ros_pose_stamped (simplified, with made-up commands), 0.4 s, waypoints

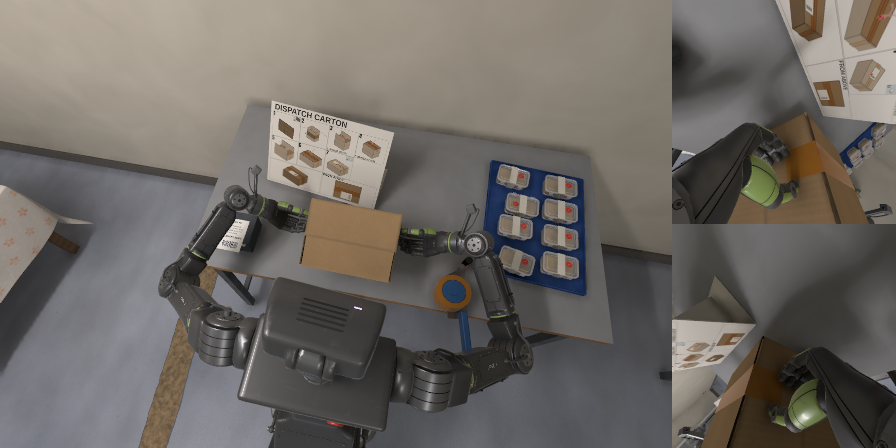R 456 -152 968, 2 100 0, 19 -1 -98, 35, tips 15 22 125, 21 72 125, 4 72 125, -12 73 122, -28 75 109. L 459 144 966, -1 -100 0, -18 0 98, 35, tips 15 -22 124, 21 -72 126, 4 -72 125, -13 -73 122, -28 -75 109. Base. Camera -28 -45 1977, 42 9 -90, 19 -98 0
right_pose: {position: {x: 0.4559, y: -0.1525, z: 0.9676}, orientation: {x: -0.705, y: -0.060, z: -0.076, w: 0.703}}
right_gripper: {position: 0.0352}
right_thumb: {thumb_x: 0.0155, thumb_y: 0.0215, thumb_z: 0.1249}
right_index: {index_x: 0.0208, index_y: 0.0716, index_z: 0.1254}
right_middle: {middle_x: 0.0039, middle_y: 0.0720, middle_z: 0.1249}
right_ring: {ring_x: -0.0123, ring_y: 0.0730, ring_z: 0.1218}
right_little: {little_x: -0.0275, little_y: 0.0746, little_z: 0.1093}
left_pose: {position: {x: 0.4594, y: 0.1444, z: 0.9658}, orientation: {x: 0.705, y: -0.069, z: 0.061, w: 0.703}}
left_gripper: {position: 0.0350}
left_thumb: {thumb_x: 0.0149, thumb_y: -0.0218, thumb_z: 0.1243}
left_index: {index_x: 0.0210, index_y: -0.0717, index_z: 0.1261}
left_middle: {middle_x: 0.0035, middle_y: -0.0719, middle_z: 0.1250}
left_ring: {ring_x: -0.0127, ring_y: -0.0729, ring_z: 0.1219}
left_little: {little_x: -0.0279, little_y: -0.0746, little_z: 0.1093}
base: {forward: 0.0000, left: 0.0000, turn_left: 0.000}

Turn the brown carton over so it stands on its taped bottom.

right_pose: {position: {x: 0.4725, y: -0.1476, z: 0.9357}, orientation: {x: -0.708, y: 0.046, z: 0.034, w: 0.703}}
right_gripper: {position: 0.0391}
right_thumb: {thumb_x: 0.0154, thumb_y: 0.0191, thumb_z: 0.1254}
right_index: {index_x: 0.0209, index_y: 0.0733, index_z: 0.1260}
right_middle: {middle_x: 0.0039, middle_y: 0.0726, middle_z: 0.1248}
left_pose: {position: {x: 0.4730, y: 0.1417, z: 0.9341}, orientation: {x: 0.705, y: 0.040, z: -0.046, w: 0.706}}
left_gripper: {position: 0.0367}
left_thumb: {thumb_x: 0.0154, thumb_y: -0.0203, thumb_z: 0.1245}
left_index: {index_x: 0.0210, index_y: -0.0728, index_z: 0.1250}
left_middle: {middle_x: 0.0035, middle_y: -0.0718, middle_z: 0.1251}
left_ring: {ring_x: -0.0128, ring_y: -0.0728, ring_z: 0.1220}
left_little: {little_x: -0.0277, little_y: -0.0746, little_z: 0.1093}
base: {forward: -0.0002, left: -0.0002, turn_left: 0.000}
